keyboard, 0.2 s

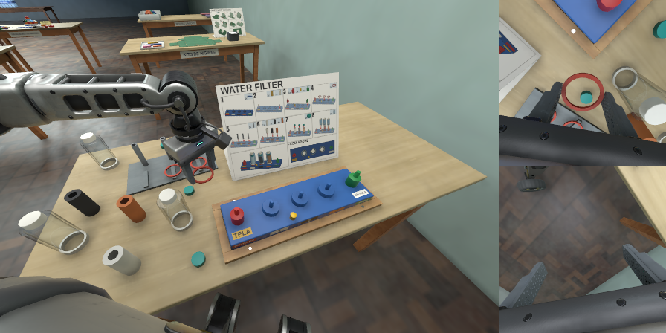R 491 236 89, 0 100 1, 17 -1 98, 110. L -127 339 311, -1 100 0, -64 0 -77, 58. Base. Head 15 46. Camera 464, 0 72 70, 100 0 0

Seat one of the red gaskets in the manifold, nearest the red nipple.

L> d52 f1 s17 x3
